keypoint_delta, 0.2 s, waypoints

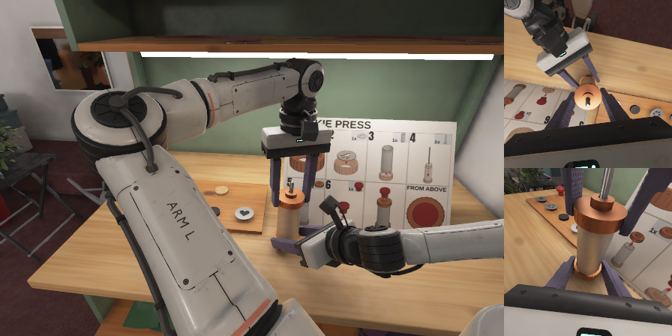R 85 471 453, -46 58 67, 83 1 56, 63. L 85 349 453, 0 100 -1, -98 0 -21, 61. Base. Camera 492, 0 51 86, 100 1 0

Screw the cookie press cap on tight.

R500500499508500507492499496 L500500501508500537490500463 B500500500
